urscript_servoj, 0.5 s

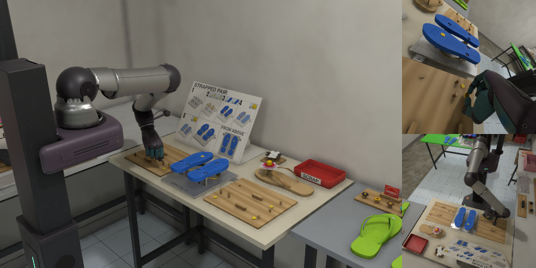R joints -4 98 58 69 95 -94 1, 467 200 29, 0 0 -100, -30 -95 0, 3, tips 18 32 107, 19 55 108, 7 44 66, -10 41 59, -22 41 53. Torso joints 872. Base. Camera -463 -1082 800, 63 68 -38, 73 -69 -3
servoj([-0.0764, 1.7178, 1.0183, 1.1981, 1.6503, -1.6457, 0.0261])
rq_move(248)
set_thumb([0.018, 0.032, 0.107])
set_index([0.019, 0.055, 0.108])
set_middle([0.007, 0.044, 0.066])
set_ring([-0.010, 0.041, 0.059])
set_little([-0.022, 0.041, 0.053])
set_torso([0.872])
set_base([0.000, 0.000, 0.0000])

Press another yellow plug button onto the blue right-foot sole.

servoj([0.0897, 1.5310, 0.9439, 1.5566, 1.4776, -1.5697, -0.2046])
rq_move(255)
set_thumb([0.017, 0.034, 0.105])
set_index([0.019, 0.051, 0.107])
set_middle([0.007, 0.044, 0.065])
set_ring([-0.010, 0.042, 0.058])
set_little([-0.021, 0.041, 0.053])
